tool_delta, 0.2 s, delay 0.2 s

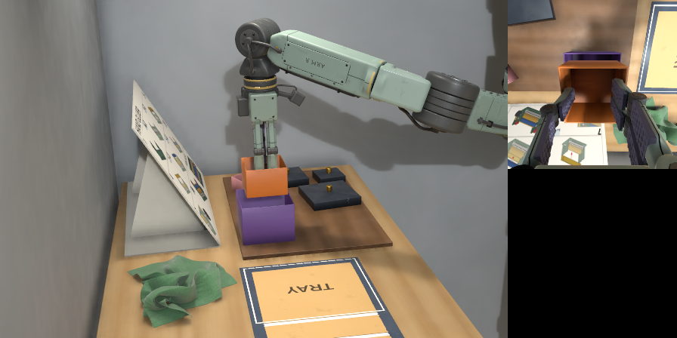R 2 454 1291, 1 100 0, 13 0 -99, 53. Base. Camera 620, -1 34 94, 100 4 0

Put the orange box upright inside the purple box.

R499500505500499500501 B500500500
